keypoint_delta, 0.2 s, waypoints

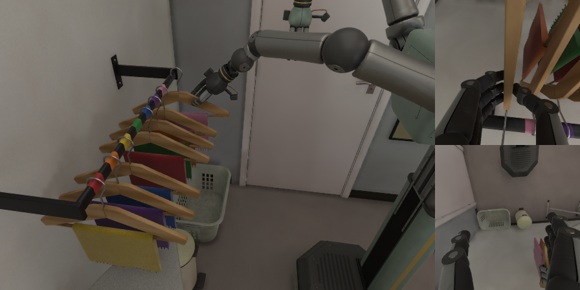R 288 339 1038, 0 100 0, -16 0 -99, 126, tips 0 -75 145, 23 74 147, 0 74 147, -23 74 147. L -78 489 920, -69 71 16, -19 4 -98, 6, tips 0 14 144, 23 -9 146, 0 -9 146, -23 -9 146. Base. Camera 1729, 0 60 80, 100 0 0

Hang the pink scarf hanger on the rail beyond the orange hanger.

R500500500 L487500502502500508500500496t500476488i500514494m500514494r500516492 B500500500
